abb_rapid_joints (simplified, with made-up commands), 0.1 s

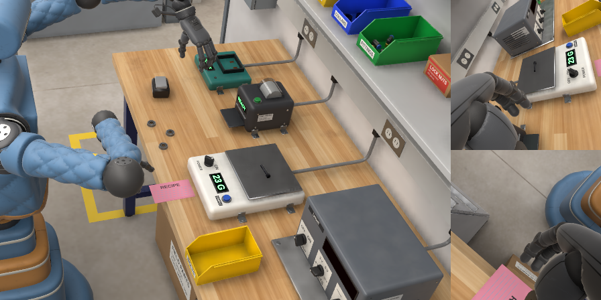R joints 109 45 -112 140 70 -83 -87, 411 -209 85, 82 -4 -58, -58 -13 -81, 57, tips 17 10 124, 27 84 125, 6 83 125, -16 83 121. L joints 109 22 -86 58 110 -70 -23, 642 92 270, 1 -1 -100, -50 87 -1, 76, tips 16 0 124, 28 -93 125, 6 -93 125, -17 -93 121. Torso joints 367. Camera 86 -1420 1346, 32 67 -67, 94 -33 12
T_ROB_R: MoveAbsJ [108.7,44.7,-111.7,139.6,69.9,-83.2,-86.8], v10, fine, tool0;
T_ROB_R: g_MoveTo 57.1;
T_ROB_R: Set_thumb [16.7,10.0,123.6];
T_ROB_R: Set_index [26.9,83.8,124.6];
T_ROB_R: Set_middle [5.6,83.4,124.5];
T_ROB_R: Set_ring [-15.8,83.4,121.5];
T_ROB_L: MoveAbsJ [108.8,22.0,-85.8,58.2,110.3,-69.7,-23.3], v10, fine, tool0;
T_ROB_L: g_MoveTo 75.8;
T_ROB_L: Set_thumb [16.3,-0.4,123.6];
T_ROB_L: Set_index [27.8,-92.6,124.8];
T_ROB_L: Set_middle [5.6,-92.8,124.6];
T_ROB_L: Set_ring [-16.7,-92.5,121.2];
Set_torso [366.6];

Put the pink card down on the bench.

Stop;
